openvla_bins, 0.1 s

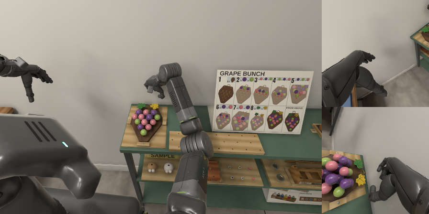R -29 -63 903, 11 60 79, -74 -49 47, 29, tips 16 16 107, 16 77 108, 6 43 74, -10 40 66, -21 39 60. L -470 -69 696, 3 72 70, -11 69 -71, 96, tips 15 12 123, 21 -106 124, 4 -106 125, -13 -107 122, -28 -104 102. Base. Camera 714, -2 -72 -70

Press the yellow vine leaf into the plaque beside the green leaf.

136 133 114 128 128 128 76 128 128 128 128 128 128 128 128 128 128 128 128 128 128 128 128 128 128 128 128 128 255 128 128 128 128 128 128 128 128 128 128 128 128 128 128 128 128 128 128
